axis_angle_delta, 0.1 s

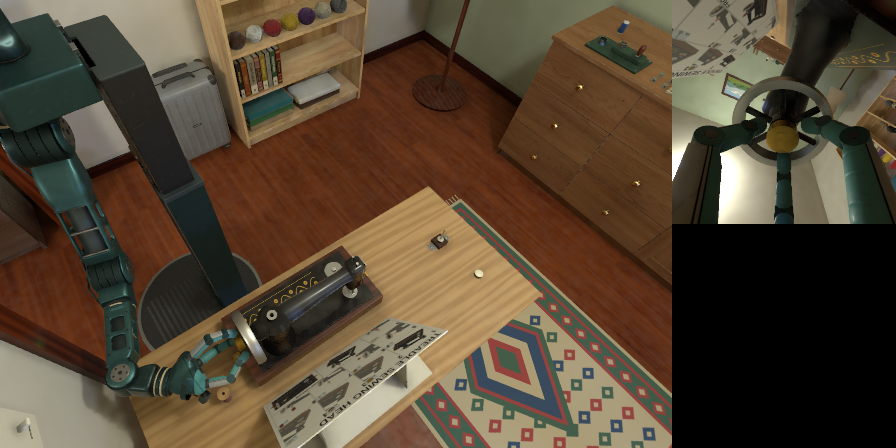R -29 499 199, -100 4 0, -4 -100 8, 47, tips 0 -32 152, 28 16 152, -27 16 153. Base. Camera -30 830 1113, -35 -42 -84, -79 61 3

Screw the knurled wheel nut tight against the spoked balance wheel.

position: 0.0 0.0 0.0; gripper: 4.2; thumb: 0.0 0.4 0.0; index: -0.3 -0.1 0.0; middle: 0.4 -0.2 0.0
